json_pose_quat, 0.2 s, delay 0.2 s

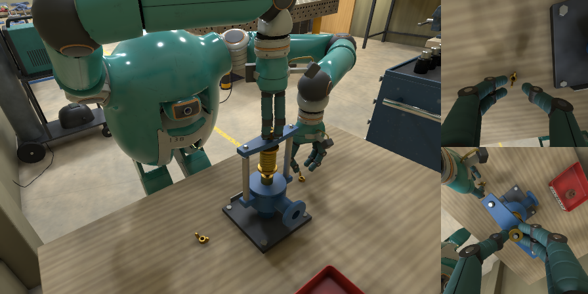R 483 20 255, 3 0 -100, 81 -59 2, 13, tips 0 -16 145, 12 15 146, -12 15 146. L 452 186 57, 0 0 -100, -27 -96 0, 24, tips 0 21 146, 12 -20 147, -12 -20 147. Base. Camera 822 -314 536, -70 44 -56, 57 82 -6
{"right": {"position": [0.483, 0.020, 0.255], "rotation": [0.008, 0.890, 0.455, 0.012], "gripper": 0.013, "thumb": [0.000, -0.016, 0.145], "index": [0.012, 0.015, 0.146], "middle": [-0.012, 0.015, 0.146]}, "left": {"position": [0.452, 0.186, 0.057], "rotation": [0.001, -0.991, 0.136, 0.002], "gripper": 0.024, "thumb": [0.000, 0.021, 0.146], "index": [0.012, -0.020, 0.147], "middle": [-0.012, -0.020, 0.147]}, "base": [0.000, 0.000, 0.000]}

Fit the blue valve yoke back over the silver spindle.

{"right": {"position": [0.482, 0.020, 0.246], "gripper": 0.000, "thumb": [0.000, 0.002, 0.137], "index": [0.012, 0.001, 0.141], "middle": [-0.012, 0.000, 0.139]}, "left": {"position": [0.451, 0.186, 0.057], "middle": [-0.012, -0.021, 0.147]}}
